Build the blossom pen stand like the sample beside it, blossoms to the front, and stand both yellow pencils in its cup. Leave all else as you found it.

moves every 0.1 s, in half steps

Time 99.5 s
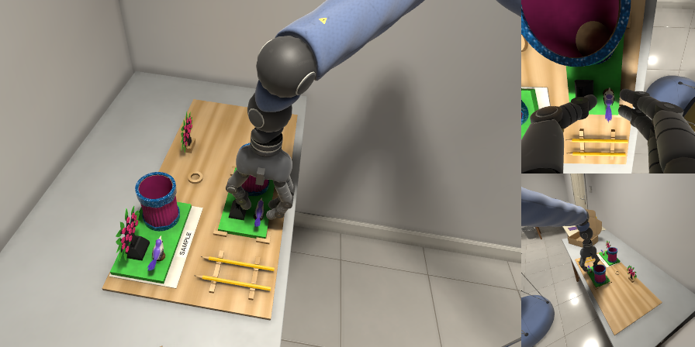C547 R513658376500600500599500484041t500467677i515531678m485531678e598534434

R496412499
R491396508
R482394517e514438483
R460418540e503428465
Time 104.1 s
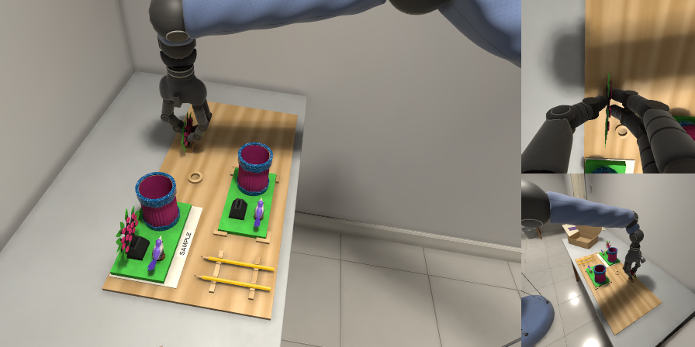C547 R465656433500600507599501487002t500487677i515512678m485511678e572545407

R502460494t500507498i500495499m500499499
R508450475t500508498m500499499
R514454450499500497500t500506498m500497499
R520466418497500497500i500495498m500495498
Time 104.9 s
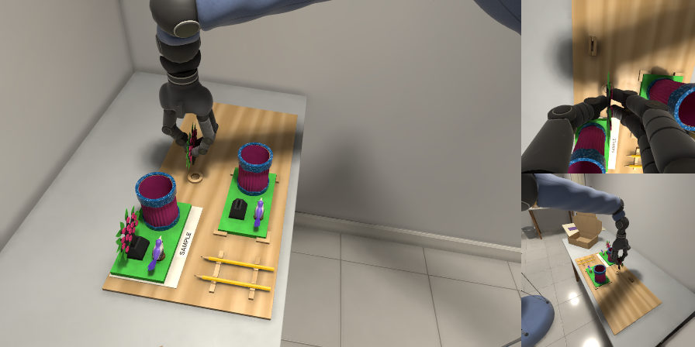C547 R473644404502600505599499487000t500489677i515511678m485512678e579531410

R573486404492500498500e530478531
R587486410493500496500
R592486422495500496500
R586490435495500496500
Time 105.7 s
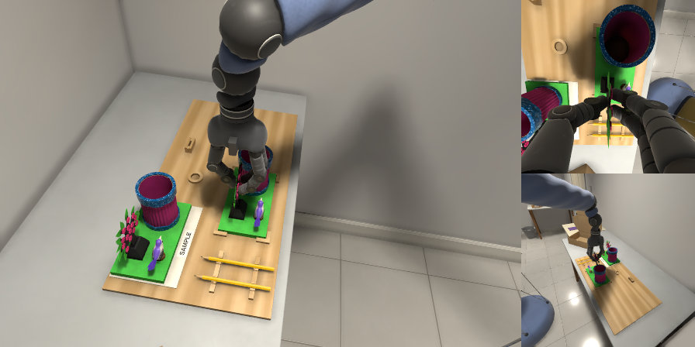C547 R501643378504600500599496487000t500489677i515511678m485512678e592525424

R504506495
R503500497498500499500
hold
hold
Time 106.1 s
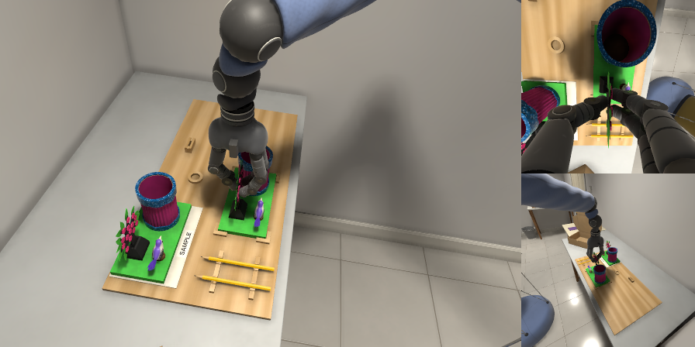C547 R502644378504600499599495487000t500489677i515511678m485512678e592526424

hold
hold
R501500496503502499500
R499502496505506497500
R497502495505508497500e483496480
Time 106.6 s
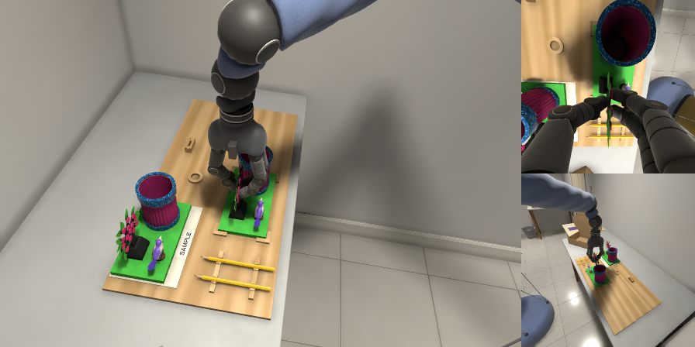C547 R501644378505600501599495485000t500489677i515511678m485512678e591526423

R499502496
R501502498503502499500e492490485
R501506498e495486484
R499504496e495492488
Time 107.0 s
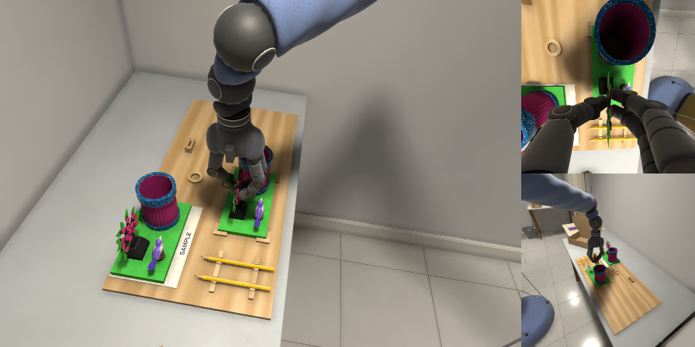C547 R501646378507600502598494483000t500489677i515511678m485512678e589523420

R501506496e496504499
R503508499e497508501
R502508501
R501506498
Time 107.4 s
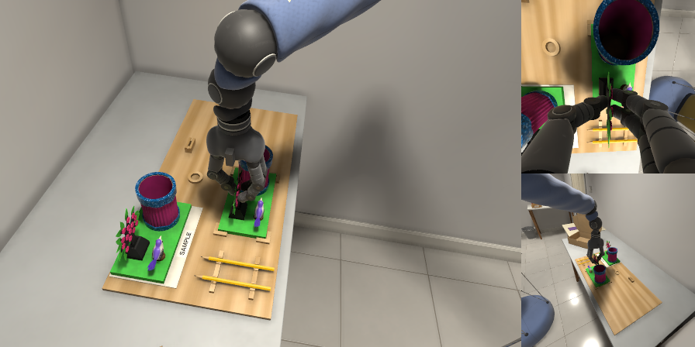C547 R501648378507600502598494483000t500489677i515511678m485512678e589523419

R501506496
R501506496
R501506498
R501506498
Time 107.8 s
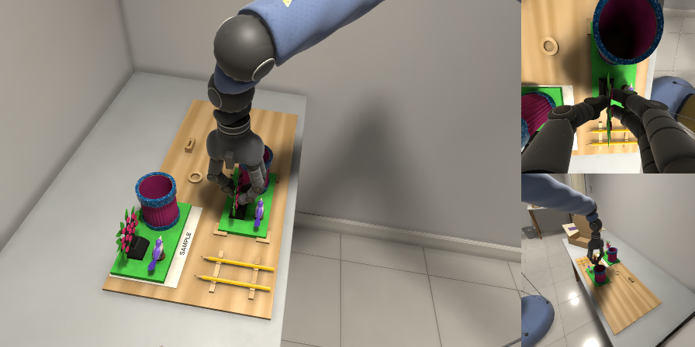C547 R501650377507600502598494483000t500489677i515511678m485512678e589524419

R503506499
R501504498
hold
hold
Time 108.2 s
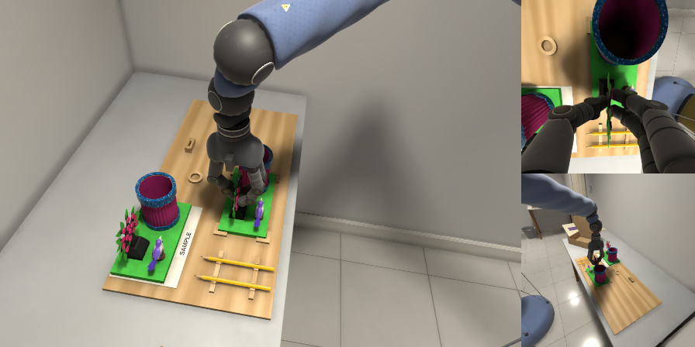C547 R501651378507600502598494483000t500489677i515511678m485512678e588525419

hold
Rt500501500i500499499m500500501
Rt500483506i500516506m500518506
Rt500452508i500549507m500536507
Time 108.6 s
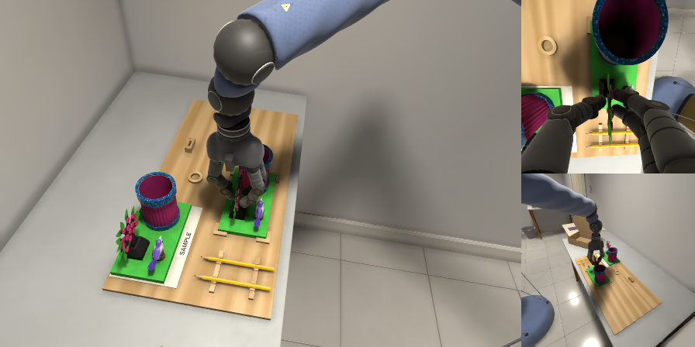C547 R501651378507600502598494483020t500479681i515520682m485522682e588525419

Rt500438504i500560503m500565501
Rt500442494i500558494m500550498
Rt500468493
Rt500481494i500520494m500520494
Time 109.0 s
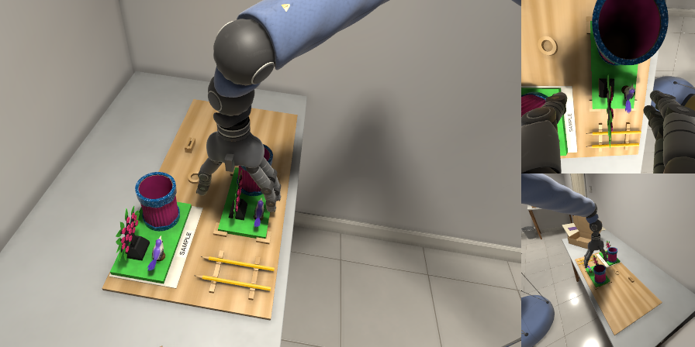C547 R501651378507600502598494483144t500415679i515585680m485578682e588525419

Ri500508497
Rt500494498
R503488499t500507499i500492500m500495499
R501474498499496502500t500512499i500488500m500489499
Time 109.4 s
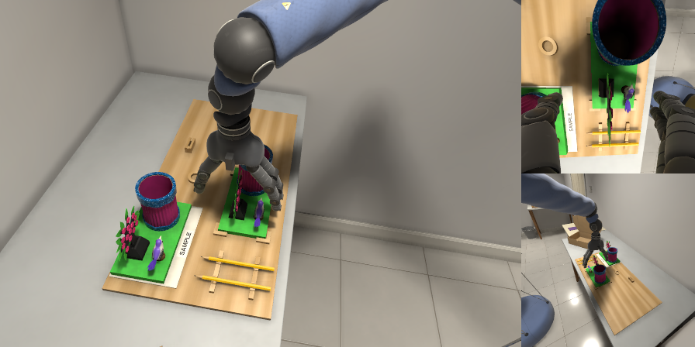C547 R501650378506600502598494483148t500413678i515584679m485584679e589525419

R509470486499484502500t500510499i500489499m500490499
R524480466499468502500t500509499i500490499m500490499
R534498446497454501500t500508500i500489500m500489500
R541510431497444501500t500507500i500488500m500488500
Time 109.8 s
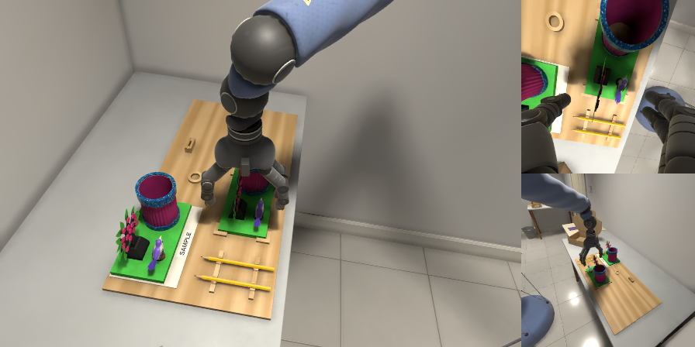C547 R506648370504600502599496510121t500426677i515570678m485570678e591521419

R546518429497438501500t500506500i500488500m500488500e496484486
R545518430497436501500t500507500i500488500m500488500
R545518432496436501500t500507500i500488500m500488500
R543518430496436501500t500508500i500488500m500488500
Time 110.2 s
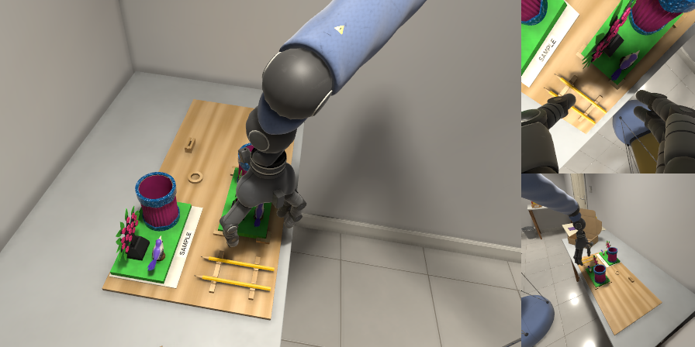C547 R516652355502600502583497555098t500434677i515555678m485555678e590517416

R545518430495436503500t500509500i500488497m500488498
R546518429495440503500t500510500i500488491m500488492
R542516436497450501500t500510500i500487485m500488487e487496481
R535516442497460501500t500509500i500488486m500488485e484498478
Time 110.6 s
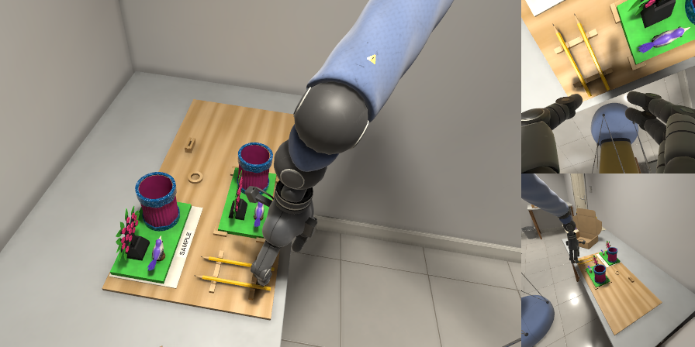C547 R525657341500600501553499585069t500446677i515537666m485538667e587515412

R526516458498474499500t500510495i500489491m500489490
R516516478498488499500t500512489i500490496m500490495
R507512490498496499500t500512485i500489499m500491498
R504508495t500513487i500495500m500494500
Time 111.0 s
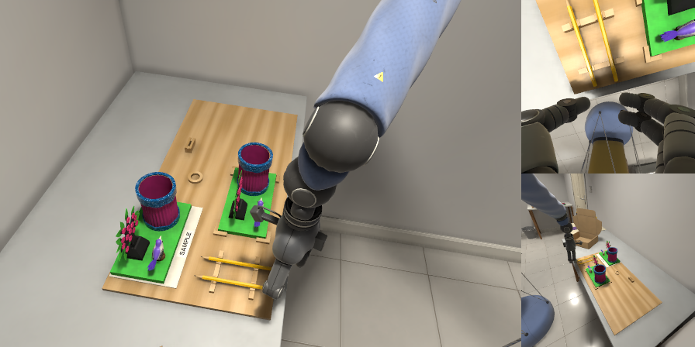C547 R528660336500600500545500589040t500462664i515524660m485526660e585516410

R501502496500500500500t500510492i500495500m500495500
Rt500507497m500496500
Rt500505500
R501498498t500504500m500498500
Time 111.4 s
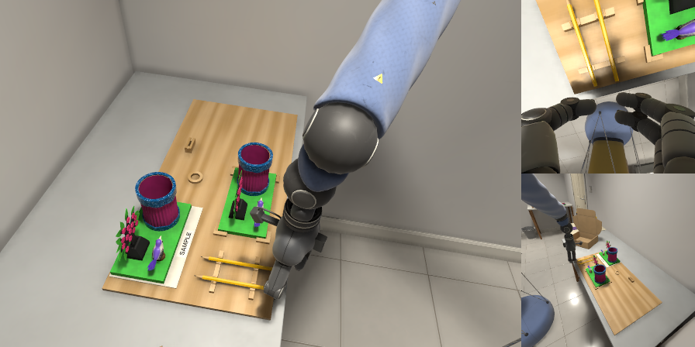C547 R528660336500600500545500589027t500471659i515521660m485521660e585517410

Rt500504500m500501500
Rt500503499i500499499m500499499
Rt500504500i500500501m500499500
Rt500501500i500499500m500499500
Rt500503499i500498499m500498499
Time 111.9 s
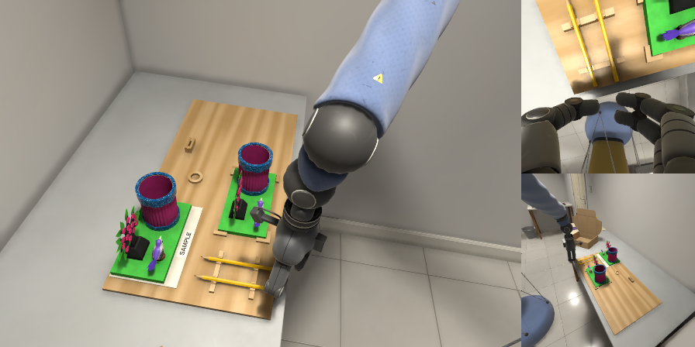C547 R528660336500600500545500589021t500476658i515520660m485520660e585517410

Rt500501500i500499500m500499500
Rt500503499i500498499m500498499
Rt500501501i500501501m500501501
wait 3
R501514498
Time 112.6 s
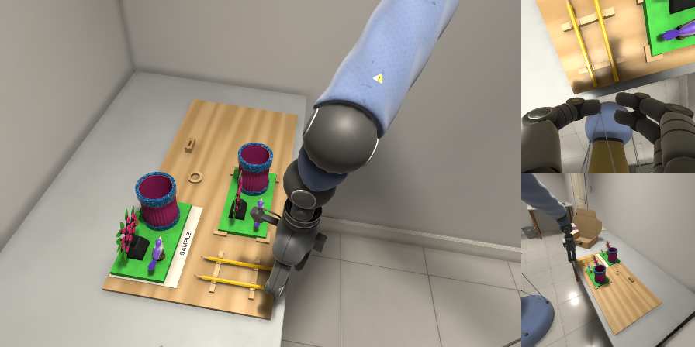C547 R528660336500600500545500589020t500478659i515520660m485520660e585517410

R503530499
R503540499
R501542498502498501500
R494534500
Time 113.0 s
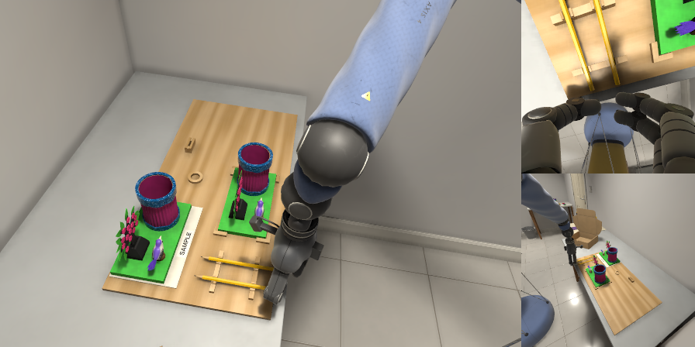C547 R528669337500600500545500589020t500478659i515520660m485520660e582522410

R483524501
R472510502
R466502502
R468498502e491504489
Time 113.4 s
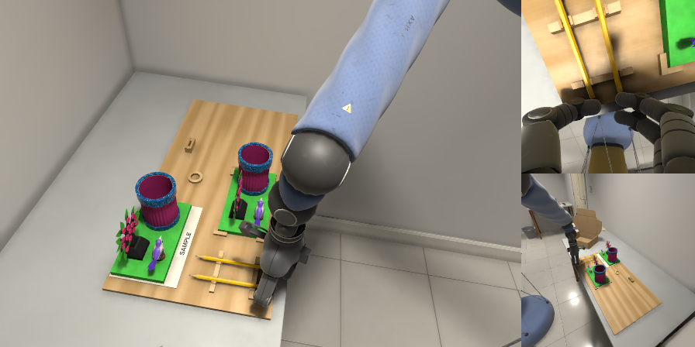C547 R522672337500600500544500590020t500478659i515520660m485520660e579526408

R474498502e493502489
R485496500
R497494497
R502482494
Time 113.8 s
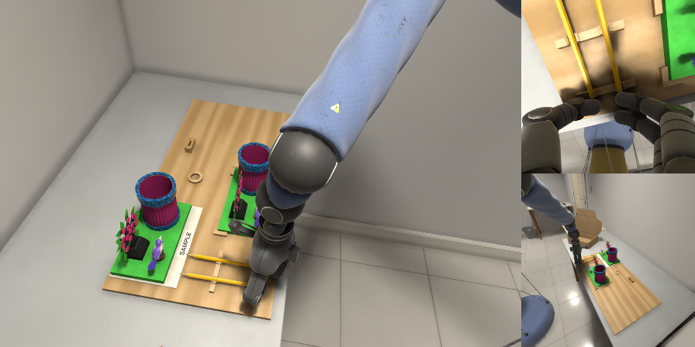C547 R519672338500600500544500590020t500478659i515520660m485520660e579525406

R498470493
R475464492502494501500
R450464492503488499500
R426472495505482497500
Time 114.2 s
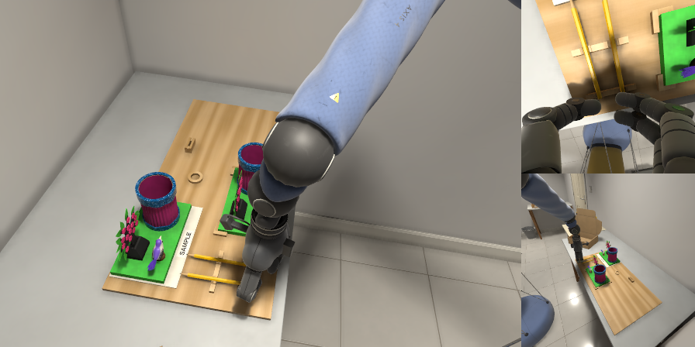C547 R513665337500600501540499591020t500478659i515520660m485520660e578521403

R412482499507476498500
R408486500507472498500
R411484501507474498500e464496421
R422486500506478500500
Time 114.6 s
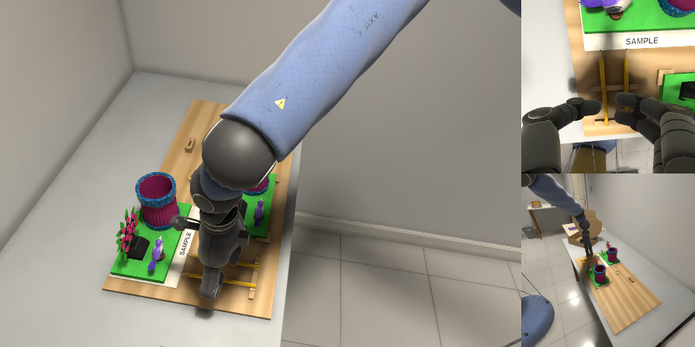C547 R494662337502600506522494597020t500478659i515520660m485520660e570520387

R437488501506484502500
R458492499504490501500
R475494500504494501500
R488496498
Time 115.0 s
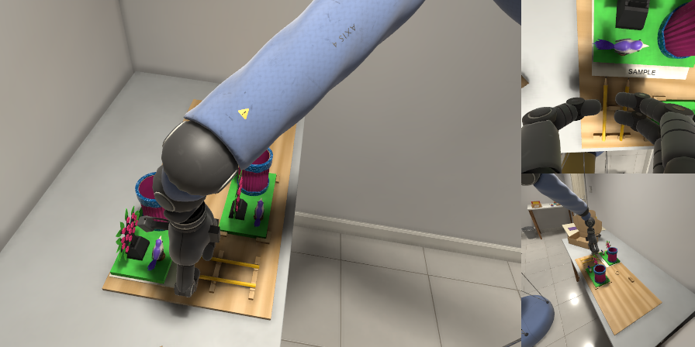C547 R484661338502600509514491599020t500478659i515520660m485520660e567520378

R494496498
hold
hold
hold
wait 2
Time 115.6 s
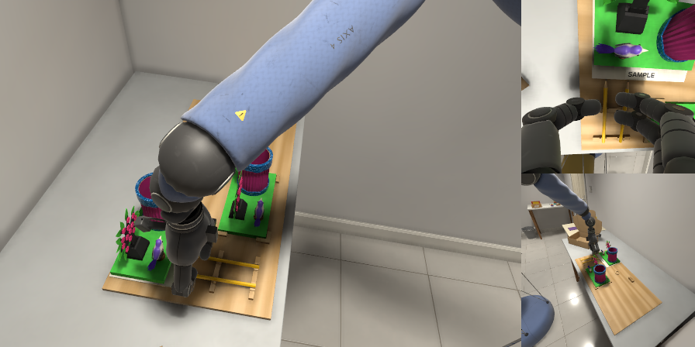C547 R483660338501600509513491599020t500478659i515520660m485520660e566520378

R501512496500498500500
R501528496
R501538496499498502500e487546515
R501538496e488556525
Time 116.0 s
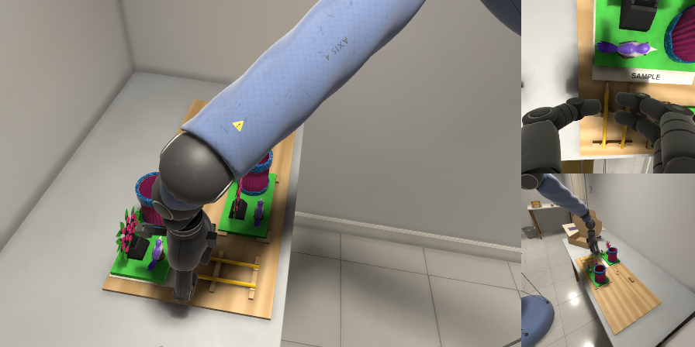C547 R483666337501600509512491599020t500478659i515520660m485520660e565525379

R503532499e489546515
R503524497
R501510496500500500500
R501502496
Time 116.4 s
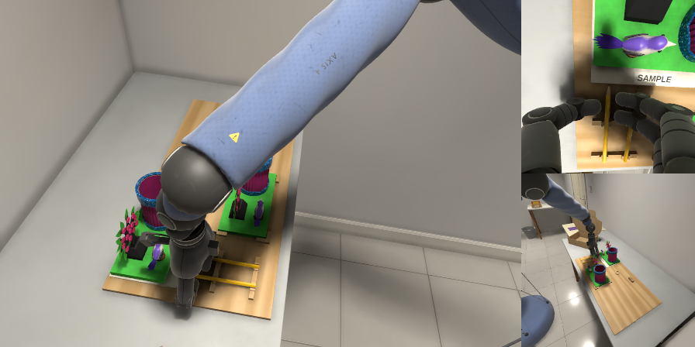C547 R483671337501600508512492599020t500478659i515520660m485520660e564531381

hold
hold
Rt500505500i500495500m500495500
hold
Rt500505500i500495500m500495500
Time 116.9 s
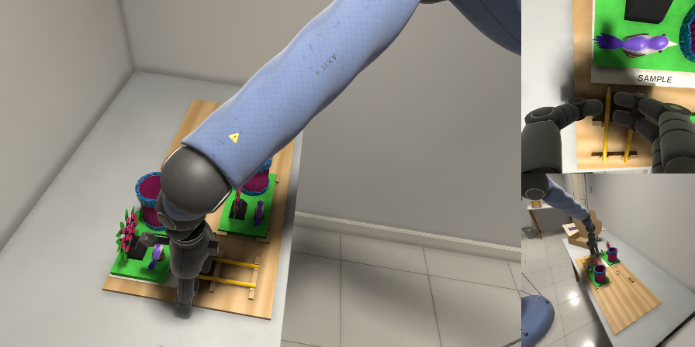C547 R483671337501600508512492599013t500482659i515517660m485517660e564531381

Rt500504500i500495500m500495500
Rt500503500i500495500m500495500
Rt500504500i500495500m500495500
Rt500504500i500495500m500495500
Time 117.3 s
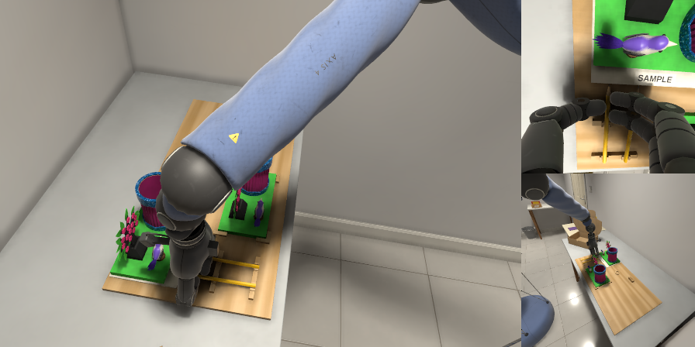C547 R483671337501600508512492599003t500486659i515511660m485511660e564531381

Rt500504500i500495500m500495500
R501488498t500500499i500499499m500500499
R502472501t500502498i500498498m500499499
R506454508502500501500m500499498
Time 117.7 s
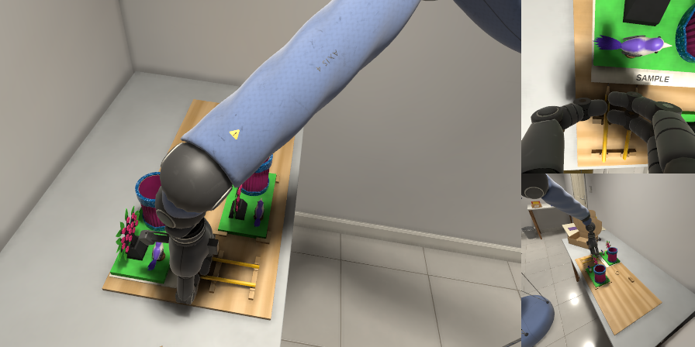C547 R483669337501600508512492599000t500487659i515509660m485510660e564529382

R510440516505500506500t500503498i500498499m500498499
R518428529510500516500
R527418546516500528500
R532410558520500536500
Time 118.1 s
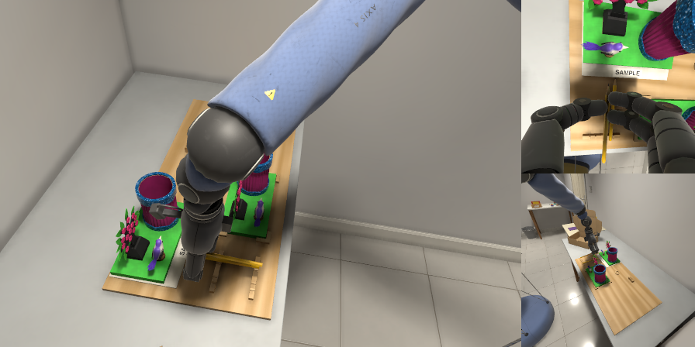C547 R486654345488598516513486598000t500487659i515509660m485509660e573516388

R534408563524498537500
R533408567519498538500
R531410569511498539500e586432565
R526416569500496540500e597438577
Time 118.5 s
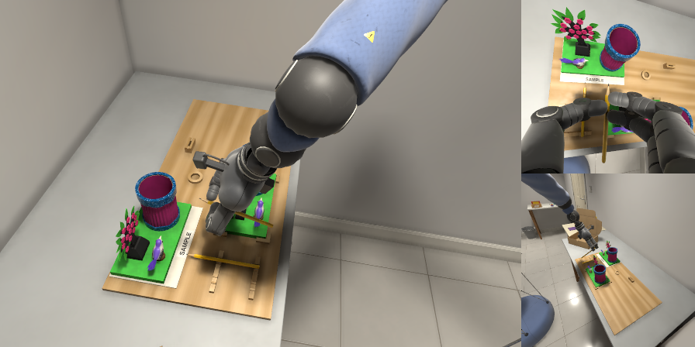C547 R492635360461588527518478596000t500487659i515509660m485509660e590498400

R522428562493494542500e603458592
R520438557490492545500e606490609
R519446552490492545500
R518446550491492541500
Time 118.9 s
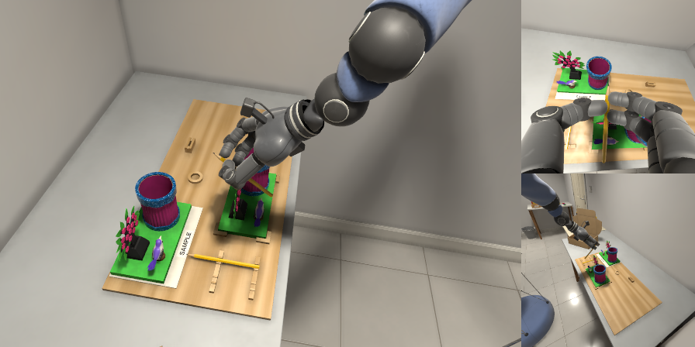C547 R496620373433572520518490598000t500487659i515509660m485509660e613493421

R515450547492492539500
R514456549495494542500
R520468555508500549500e573570595
R525484554522508551500
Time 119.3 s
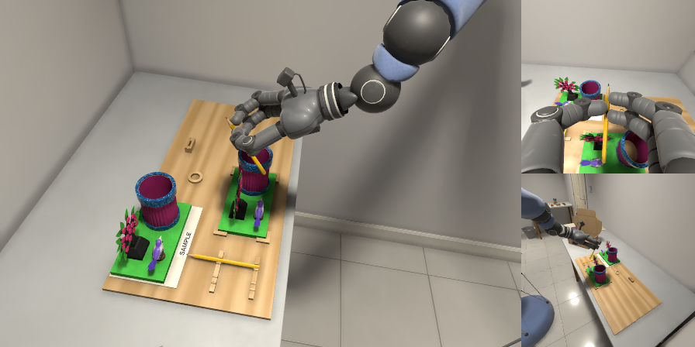C547 R499610384414548516516497599000t500487659i515509660m485509660e631503441

R522502536532516546500
R517514520537520537500e433550491
R510514507529516526500e429516467
R507510504518512516500
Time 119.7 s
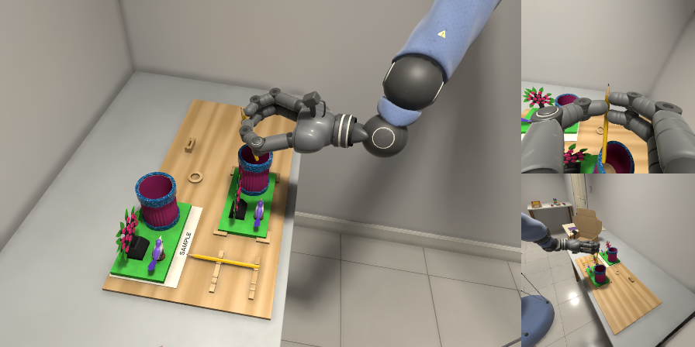C547 R503611391408518534530481593000t500487659i515509660m485509660e624513443

R506504502508506509500
R503502499505502506500
hold
hold
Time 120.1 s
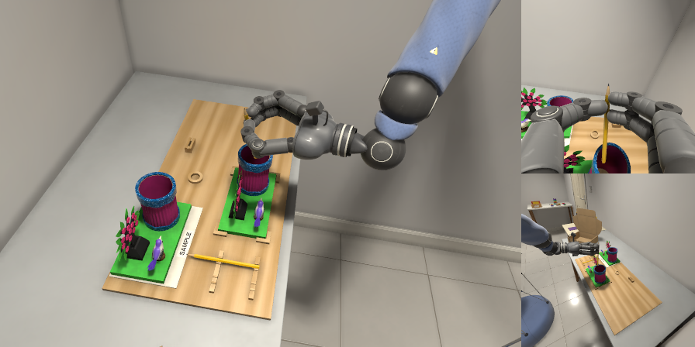C547 R504612392408512537534479592000t500487659i515509660m485509660e618508436

hold
hold
hold
hold
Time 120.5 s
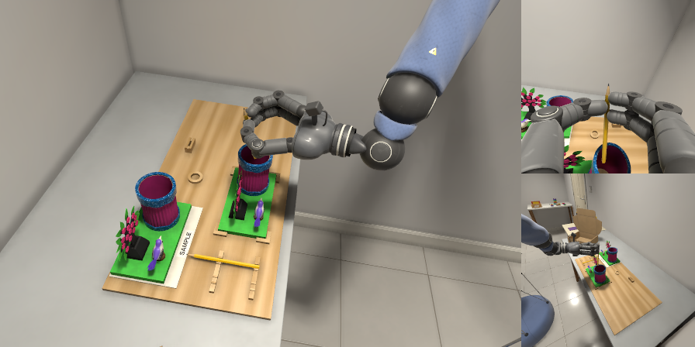C547 R503612392408512537534479592000t500487659i515509660m485509660e618509437

hold
hold
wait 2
R500496494
hold
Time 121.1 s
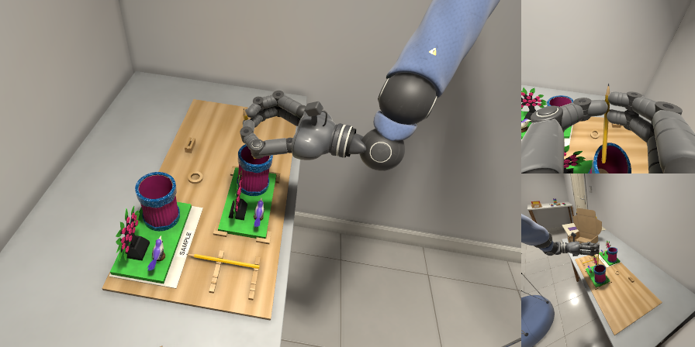C547 R503612392408512537534479592000t500487659i515509660m485509660e618510437

R500496494
hold
hold
R501498496
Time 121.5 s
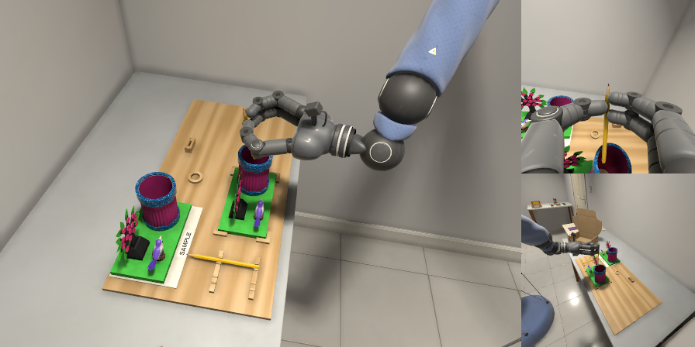C547 R503612392408512537534479592000t500487659i515509660m485509660e618511438

R503504497499500502500
R503510497
R503514497e459474451
R506518502498502499500e449480442
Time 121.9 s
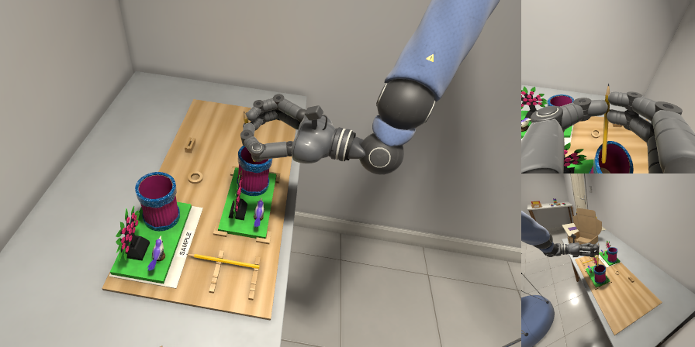C547 R504615392408511537534480592000t500487659i515509660m485509660e612504429

R505518504e435484429
R504516501500502500500e432508438
R503520503e441534467
R503518503e458548495
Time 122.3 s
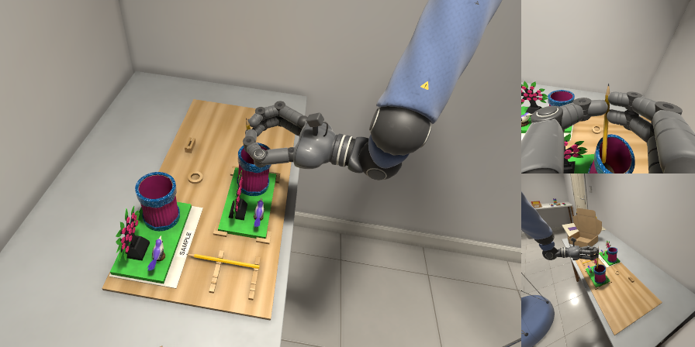C547 R505619393408512536534480592000t500487659i515509660m485509660e597500410

R505520506e474552515
R506522506e484548522
R509532505
R511552504e479574533
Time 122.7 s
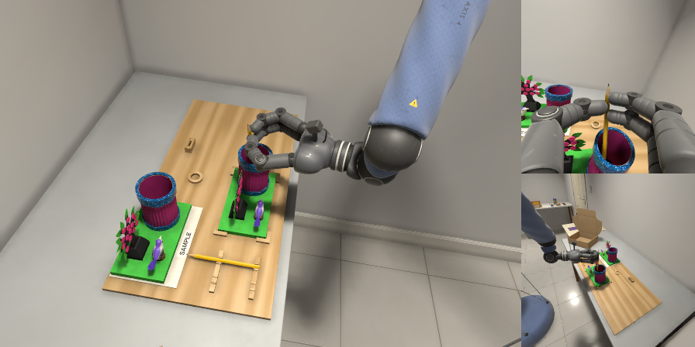C547 R506625394408512537535480592000t500487659i515509660m485509660e593509415

R513562506
R511554504
R511540499t500502499i500497498
R511528497
